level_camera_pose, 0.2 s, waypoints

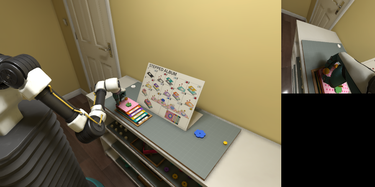R -204 672 921, 1 100 -1, 4 1 100, 25, tips 15 27 124, 24 67 126, 7 67 125, -10 40 65, -21 39 59. Base. Camera 1558, -5 56 83, 100 8 0
R449668480501600499504501600025t500500500i500500500m500500500r500500500l500500500 B500500500

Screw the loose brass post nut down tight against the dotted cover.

R449668481500600499464501593025r500500501
